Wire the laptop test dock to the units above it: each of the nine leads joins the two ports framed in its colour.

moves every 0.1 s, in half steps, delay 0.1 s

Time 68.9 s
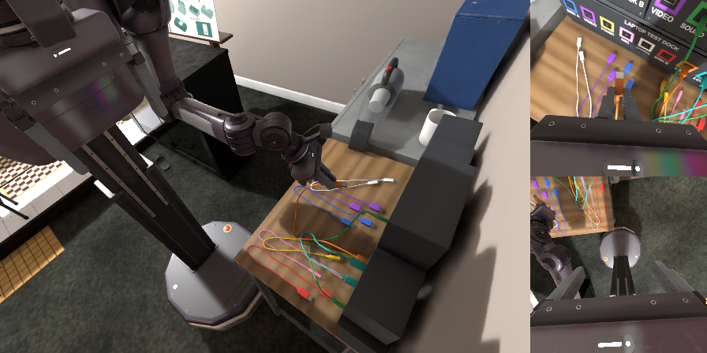C551 R447549311499600500438500421110e382456271 L522635348559580486478500403012e417594403

L432474426500520497500
L442482413500520497500
L447484409500520497500
L447486409498520499500
L447486409498520499500
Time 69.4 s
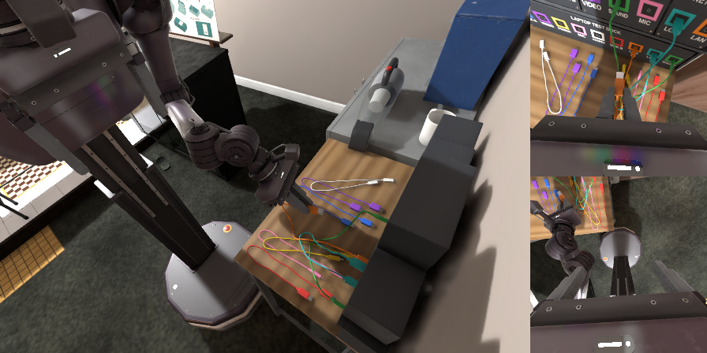C551 R447549311499600500438500422110e382456271 L505629326557578475459500409012e418594404

L448486410500520497500
L462486408500520497500
L484488404497518498500
L522492413498514499500
L554496426498510499500e555504446
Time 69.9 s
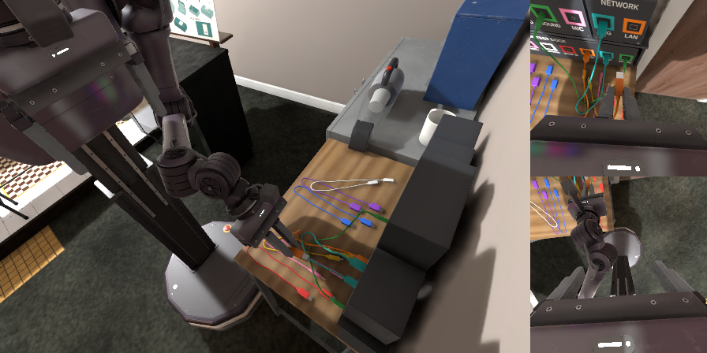C551 R447549311500600500438500421110e382456271 L497626299553577464444500417012e422595391

L565498443497506500500e562502460
L560500459
L544500472500502500500
L530500482e525496481
L516498491e519498494
